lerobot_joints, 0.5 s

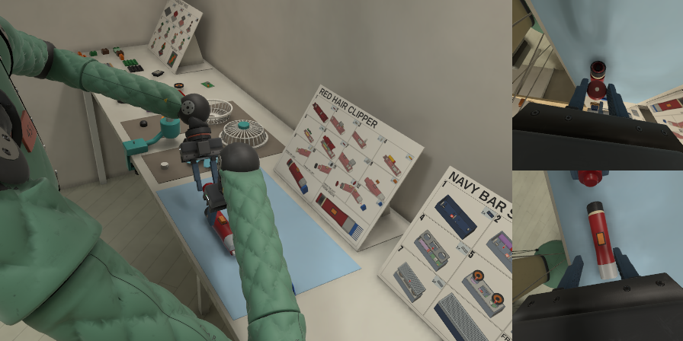R joints 37 23 -64 121 -128 90 -14, 521 111 84, -2 36 -93, 100 4 0, 56. L joints 25 67 -49 123 -88 59 122, 533 252 82, -7 -62 -78, 99 -11 0, 34. Torso joints 758. Camera 189 -717 785, 38 75 -54, 90 -43 3
{"right_j1.pos": 36.9, "right_j2.pos": 23.5, "right_j3.pos": -64.1, "right_j4.pos": 120.8, "right_j5.pos": -128.1, "right_j6.pos": 89.8, "right_j7.pos": -14.0, "right_grip.pos": 51, "left_j1.pos": 25.0, "left_j2.pos": 67.1, "left_j3.pos": -49.4, "left_j4.pos": 123.1, "left_j5.pos": -87.8, "left_j6.pos": 59.4, "left_j7.pos": 122.3, "left_grip.pos": 31, "t1.pos": 758.3}

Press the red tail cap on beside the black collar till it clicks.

{"right_j1.pos": 36.8, "right_j2.pos": 21.3, "right_j3.pos": -65.3, "right_j4.pos": 117.4, "right_j5.pos": -129.6, "right_j6.pos": 87.8, "right_j7.pos": -14.9, "right_grip.pos": 51, "left_j1.pos": 17.6, "left_j2.pos": 67.3, "left_j3.pos": -49.4, "left_j4.pos": 120.0, "left_j5.pos": -86.6, "left_j6.pos": 46.9, "left_j7.pos": 120.2, "left_grip.pos": 23, "t1.pos": 758.4}
